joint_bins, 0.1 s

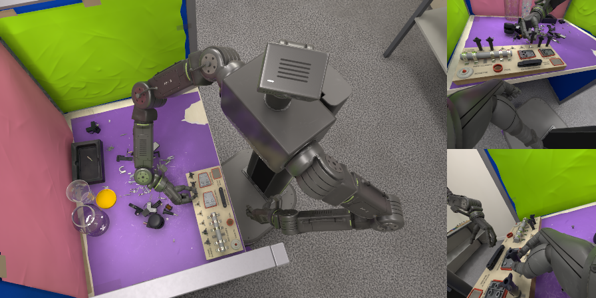R joints 41 35 -90 73 140 -59 -44, 300 -50 57, -83 36 -43, 42 91 -5, 2, tips 14 28 104, 14 48 106, 6 37 57, -8 35 51, -18 34 46. L joints -48 41 -17 126 45 -42 19, 120 127 41, -48 -49 -73, -88 30 38, 81, tips 13 10 103, 18 -89 104, 3 -90 105, -11 -90 102, -24 -88 86. Torso joints 806. Base. Camera 457 249 1385, -25 -26 -93, -79 61 4

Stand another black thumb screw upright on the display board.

127 127 128 126 128 128 127 0 128 128 128 128 128 128 128 128 128 128 128 128 128 128 128 128 128 128 128 128 128 128 255 128 128 128 128 128 128 128 128 128 128 128 128 128 128 128 128 128 128 128
